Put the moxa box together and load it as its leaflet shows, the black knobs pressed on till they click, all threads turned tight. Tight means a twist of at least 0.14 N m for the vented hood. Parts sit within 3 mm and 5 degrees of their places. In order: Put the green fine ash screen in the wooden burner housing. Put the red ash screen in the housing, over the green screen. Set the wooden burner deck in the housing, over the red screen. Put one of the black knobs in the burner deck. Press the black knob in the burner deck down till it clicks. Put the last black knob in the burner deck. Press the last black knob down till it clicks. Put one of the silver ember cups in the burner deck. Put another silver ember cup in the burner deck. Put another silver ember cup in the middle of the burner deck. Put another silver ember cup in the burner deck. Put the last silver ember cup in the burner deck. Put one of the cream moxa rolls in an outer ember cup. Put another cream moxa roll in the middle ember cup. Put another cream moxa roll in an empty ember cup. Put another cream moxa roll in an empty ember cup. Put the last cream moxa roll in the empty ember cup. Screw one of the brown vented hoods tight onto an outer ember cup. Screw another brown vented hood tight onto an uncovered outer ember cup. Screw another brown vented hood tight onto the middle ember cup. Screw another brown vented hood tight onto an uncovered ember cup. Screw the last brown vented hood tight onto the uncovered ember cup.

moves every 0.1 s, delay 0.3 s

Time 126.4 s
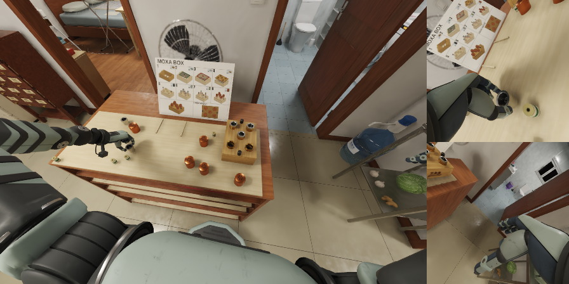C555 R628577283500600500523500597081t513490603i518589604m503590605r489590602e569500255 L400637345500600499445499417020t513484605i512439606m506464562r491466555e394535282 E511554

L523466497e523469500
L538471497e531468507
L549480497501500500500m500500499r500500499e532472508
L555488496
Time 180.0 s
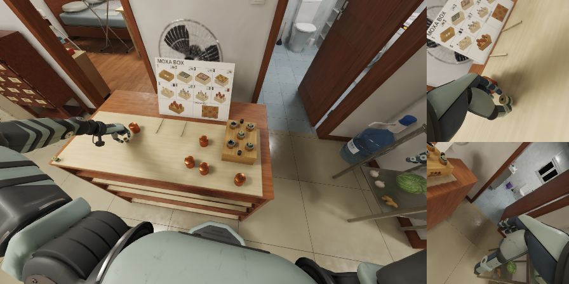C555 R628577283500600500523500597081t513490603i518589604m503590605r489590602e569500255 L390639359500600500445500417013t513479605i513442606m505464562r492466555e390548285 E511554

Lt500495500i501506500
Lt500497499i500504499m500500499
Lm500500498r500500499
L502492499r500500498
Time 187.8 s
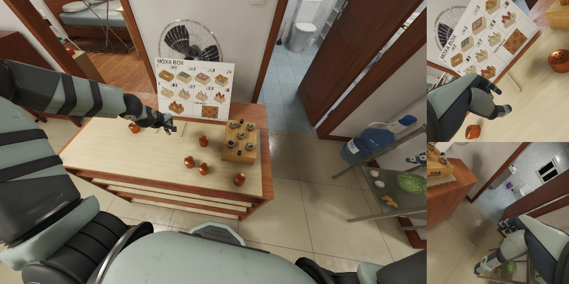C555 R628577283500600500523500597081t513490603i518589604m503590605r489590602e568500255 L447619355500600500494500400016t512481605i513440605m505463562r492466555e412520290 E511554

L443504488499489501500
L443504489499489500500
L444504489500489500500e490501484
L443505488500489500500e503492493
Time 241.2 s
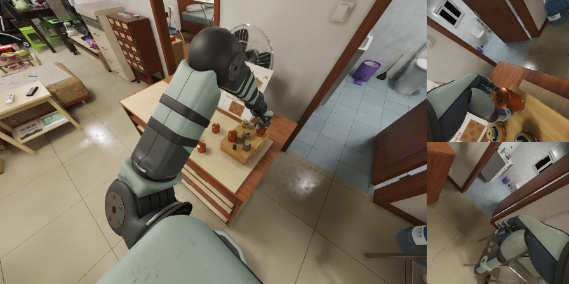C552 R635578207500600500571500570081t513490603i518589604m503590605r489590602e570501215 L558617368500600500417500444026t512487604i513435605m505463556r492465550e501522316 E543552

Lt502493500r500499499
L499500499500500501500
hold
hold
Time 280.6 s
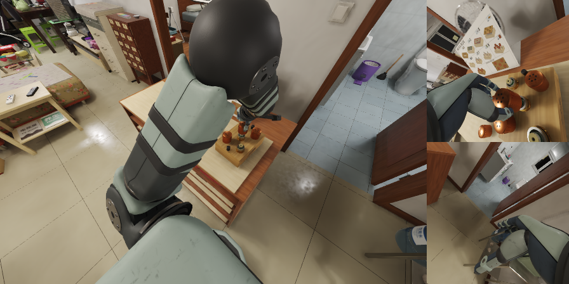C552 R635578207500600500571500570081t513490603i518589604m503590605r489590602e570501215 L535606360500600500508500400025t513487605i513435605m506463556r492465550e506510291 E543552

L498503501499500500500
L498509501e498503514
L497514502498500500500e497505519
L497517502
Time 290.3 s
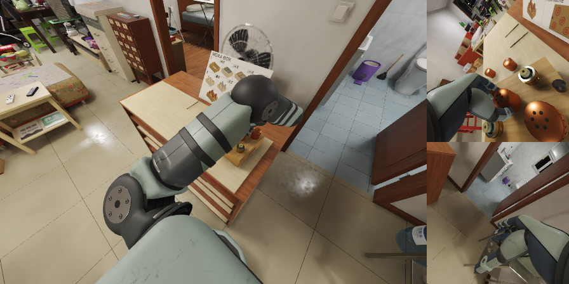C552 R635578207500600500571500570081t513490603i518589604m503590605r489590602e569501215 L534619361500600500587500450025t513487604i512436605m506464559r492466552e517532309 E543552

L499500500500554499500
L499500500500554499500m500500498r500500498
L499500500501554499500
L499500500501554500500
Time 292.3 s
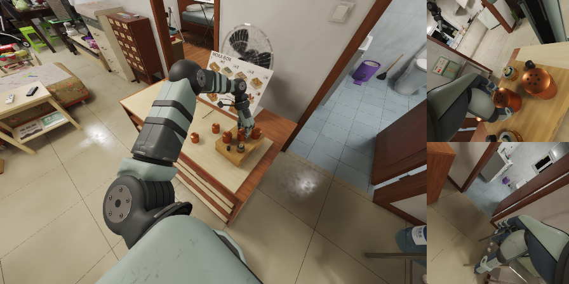C552 R635578207500600500571500570081t513490603i518589604m503590605r489590602e570501215 L535619361500600500471500596025t513486604i513436605m506462553r492464547e486546338 E543552

L499500498500550501500e532510487
L499500498500532501500
hold
L498500499500502500500
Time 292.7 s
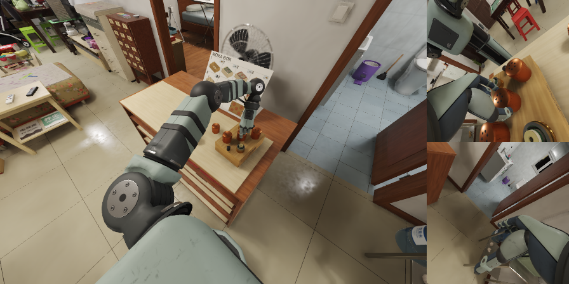C552 R635578207500600500571500570081t513490603i518589604m503590605r489590602e570501215 L534619361500600500545500590025t513486604i513435605m506462553r492464547e498555336 E543552

hold
hold
Lt501491499i501509499
L499499499t500497500i500503500e502497498
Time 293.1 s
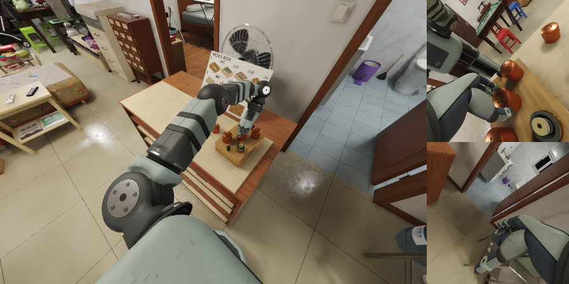C552 R635578207500600500571500570081t513490603i518589604m503590605r489590602e570501215 L535620361500600500555500584025t513486604i513436605m506462553r492464547e500556335 E543552

Lt500501500i500499500e502496498
hold
L499499499t500501500i500499500
L499498499500499500500
L498492499500492500500t500503500i500497500
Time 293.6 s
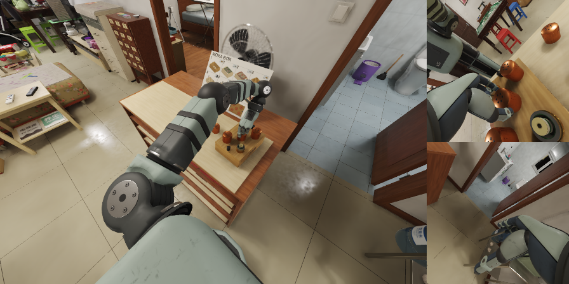C552 R635578207500600500571500570081t513490603i518589604m503590605r489590602e570501215 L535619361500600500554500584027t513488604i513434605m506462553r492464547e501554334 E543552

L498488499500482499500t500506500i500494500m500501503r500501502
L498490499501467499500t500505500m500501506r500501504
L498496499500454500500m500501506r500500505
L499499500500448500500m500500505r500501505
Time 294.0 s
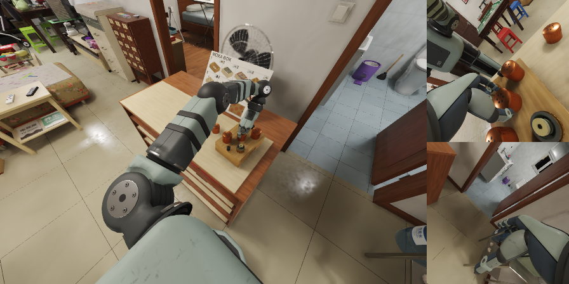C552 R635578207500600500571500570081t513490603i518589604m503590605r489590602e570501215 L534618361500600500548501588030t513490604i513432605m506463553r492464547e498552335 E543552

L499499500500447499500m500500504r500501504
L499498499500447499500r500501503
L499499499500448499500
L499499499500447499500e465472493
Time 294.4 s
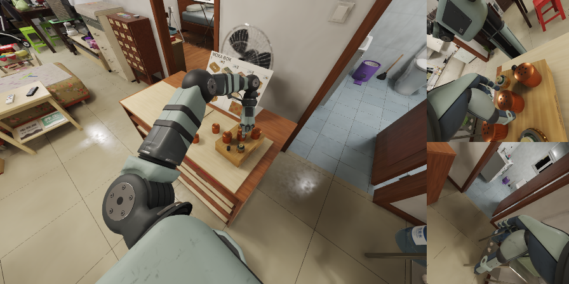C552 R635578207500600500571500570081t513490603i518589604m503590605r489590602e570501215 L535616361499600500484500599036t513494604i513428605m506464560r492466553e486542337 E543552

L500499499500447499500
L499499500500447499500
L499499500500448500500
L500499500500448500500
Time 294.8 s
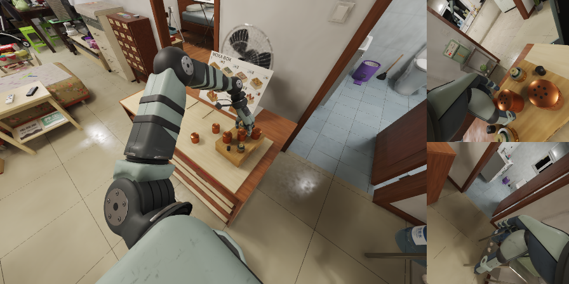C552 R635578207500600500571500570081t513490603i518589604m503590605r489590602e570501215 L535616361500600500420500560036t513494604i513428605m506464562r492466555e471530334 E543552

L500499500501447500500
L500499499501447499500
L500498499501448499500
L501498500500447499500
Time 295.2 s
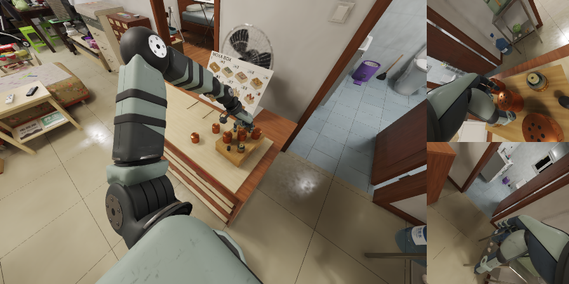C552 R635578207500600500571500570081t513490603i518589604m503590605r489590602e570501215 L535616361499600499402499479036t513494604i513428605m506464562r492466555e465522328 E543552

L501499500500447500500
L501500499500447500500
L501499499500447500500
L500499499500447500500
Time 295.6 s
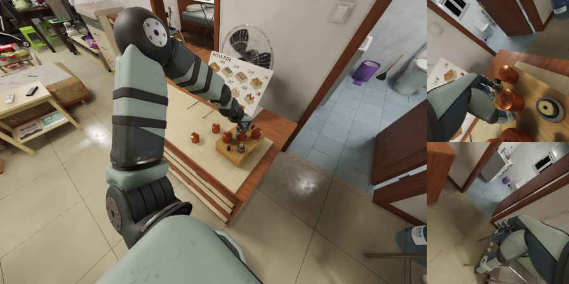C552 R635578207500600500571500570081t513490603i518589604m503590605r489590602e570501215 L535616361500600499436499423036t513494604i513428605m506464562r492466555e478515321 E543552

L499500499500446500500
L499500499500446500500
L500500499500449500500
L500500499500468500500
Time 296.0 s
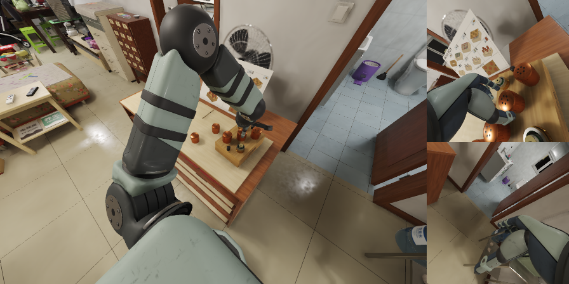C552 R635578207500600500571500570081t513490603i518589604m503590605r489590602e570501216 L534616361500600499507500400036t513494604i513428605m506464562r492466555e498517313 E543552

L499500499500488500500
hold
L498500499
L499501499t500498500i500502500
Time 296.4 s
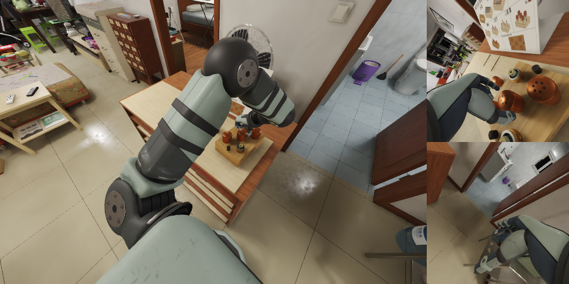C552 R635578207500600500571500570081t513490603i518589604m503590605r489590602e569501215 L534616361500600500560500420036t513494604i513428605m506464562r492466555e508524311 E543552

L499505500t500495500i500505500
L498509500t500495500i500505500
L498509500t500495500i500505500
L498506500t500496500i500505500
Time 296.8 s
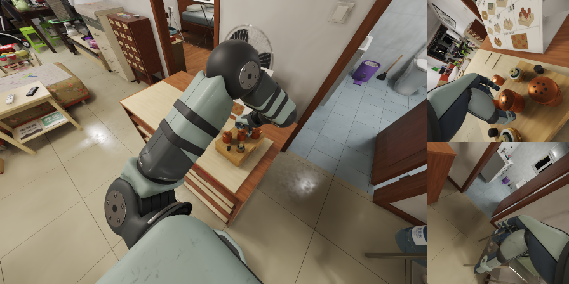C552 R635578207500600500571500570081t513490603i518589604m503590605r489590602e570501215 L535616361500600500561500420035t513493604i513429605m506464562r492466555e509524312 E543552

L498503500t500496500i500505500
Lt500496500i500499500
Lt500492499i501508499
Lt501483497i502518496m500500498r500500498
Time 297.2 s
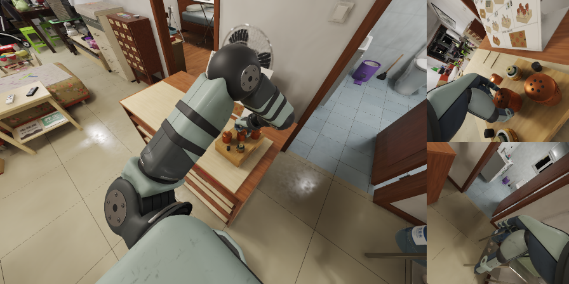C552 R635578207500600500571500570081t513490603i518589604m503590605r489590602e570501215 L534619361500600500560500420026t513488604i512434605m506464562r492466555e509526312 E543552

Lt501475494i503526493m500500497
Lr500500497
Lt501474494i503526493m500500497
L499500500500504500500t502474493r500500498
L499501500500523500500m500500497r500500498
L499501500500544500500
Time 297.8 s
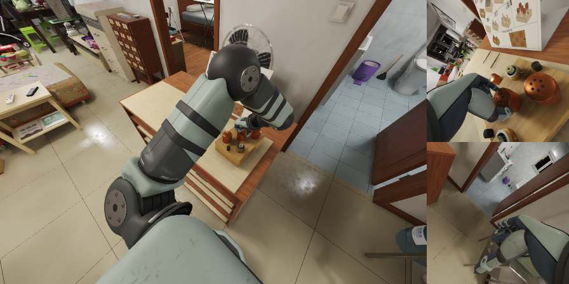C552 R635578207500600500571500570081t513490603i518589604m503590605r489590602e570501215 L534620361500600500560500420023t513486604i512436605m506464559r492466553e509526313 E543552

L498501501500555499500m500500497r500500498
L498502501500557499500
L499501501500556500500t501475493m500500498r500499498
L499501501500556500500
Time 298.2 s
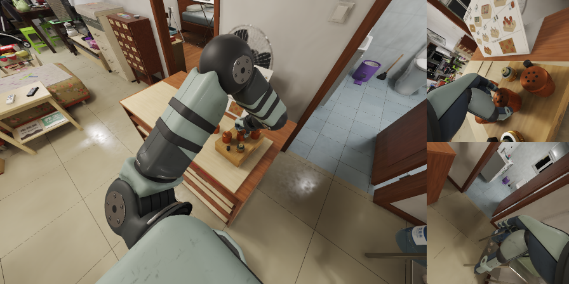C552 R635578207500600500571500570081t513490603i518589604m503590605r489590602e570501216 L534620361499600500523500403023t513485604i511436605m506464556r492466550e500519314 E543552

L499502500500555500500
L499502500500555500500m500499499r500499499
L499502500500556500500
L499502500500557500500
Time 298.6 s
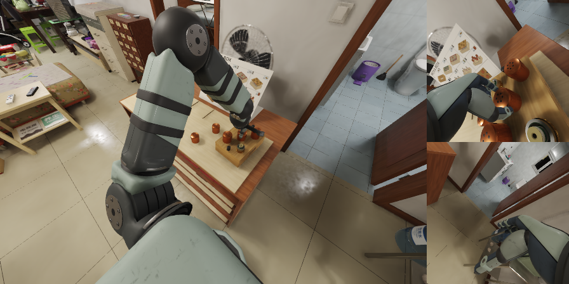C552 R635578207500600500571500570081t513490603i518589604m503590605r489590602e570501216 L535620361499600500438499421023t513485604i511436605m506464554r492465548e479517322 E543552

L499502500500558500500
L499502500500558500500
L499502500500558500500
L499502499500558500500
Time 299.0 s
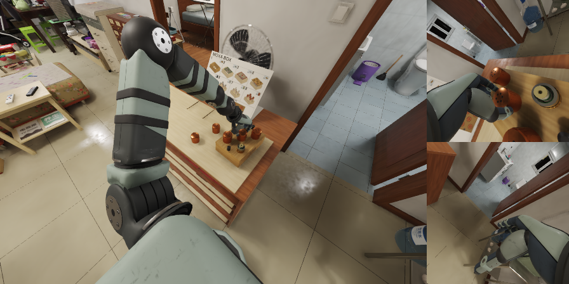C552 R635578207500600500571500570081t513490603i518589604m503590605r489590602e571501215 L535620361499600500402499480024t513486604i511436605m506463553r492464547e469524330 E543552

L499502499500558501500t500475493r500499499
L499503499500557501500
L499503499500558501500
L498503499500557501500
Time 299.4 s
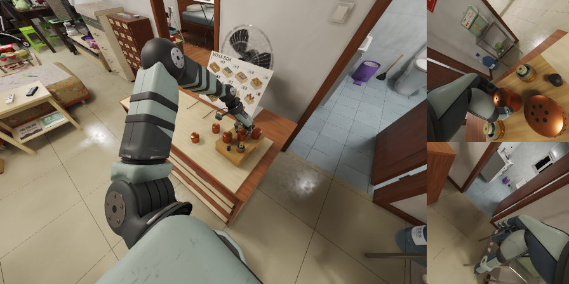C552 R635578207500600500571500570081t513490603i518589604m503590605r489590602e570501215 L535620361501600501419500559024t513486604i511436605m506463553r492464547e477535336 E543552

L498503499500558501500e536537499
L498503499500557502500
L498503498500540502500t497476493i505527492
L497503499500518501500
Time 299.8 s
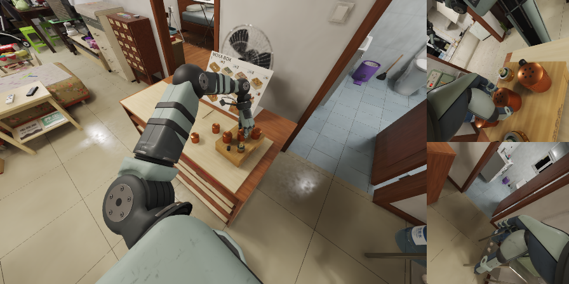C552 R635578207500600500571500570081t513490603i518589604m503590605r489590602e570501215 L535620361501600500488500599023t514485604i511436605m506463553r492463547e490549338 E543552

Lt490475493
L495502500
Lt493479495i504523494
Lt497491499i502510499
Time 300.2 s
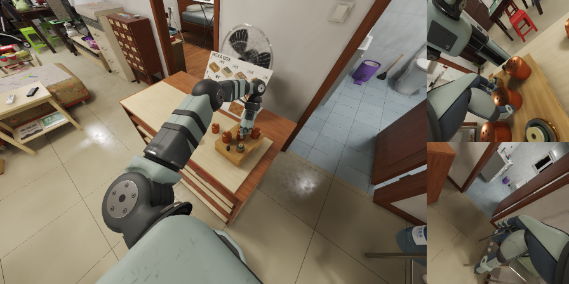C552 R635578207500600500571500570081t513490603i518589604m503590605r489590602e569501215 L535620361501600500533500594023t518485604i511436605m506463553r492463547e496553336 E543552

L496501500t501500500i500499500
Lt501500500
Lt501500500
Lt501500500i501500500
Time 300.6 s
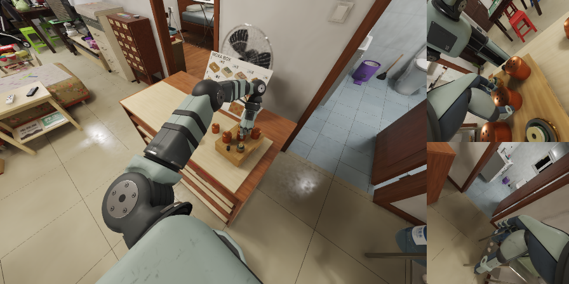C552 R635578207500600500571500570081t513490603i518589604m503590605r489590602e569501215 L535620361501600500533500594025t517487604i511435605m506463553r492463547e496554336 E543552

L498498499t501502500i500499500
L498489499t500506500i500495500m500500502r500501502
L498479499500499500500t497508500i500492500m500500505r500502505
L495477502500490500500t496505500i501495500r500502505
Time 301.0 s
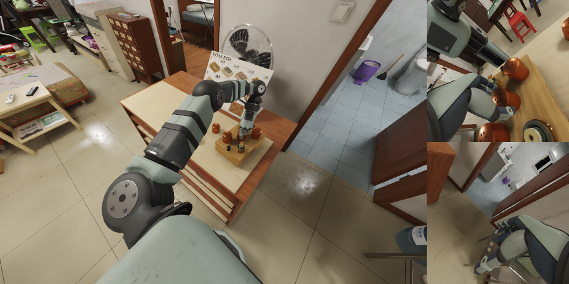C552 R635578207500600500571500570081t513490603i518589604m503590605r489590602e570501215 L535621361500600500534500594028t518488604i512433605m506463553r492463547e497554336 E543552

L491481506500478500500m500500505r500501505
L487489509500470500500t498500500m500500504r500501504
L486495511500467500500t498499500m500501504
L485499511500465500500r500500502
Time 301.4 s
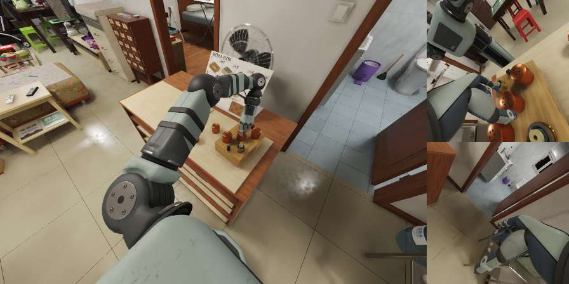C552 R635578207500600500571500570081t513490603i518589604m503590605r489590602e570501215 L533612362500600500519500598037t514495604i512427605m506463558r492466552e492548337 E543552

L486500511500465500500
L486499511500465499500
L486499510500466499500
L486499510500465500500
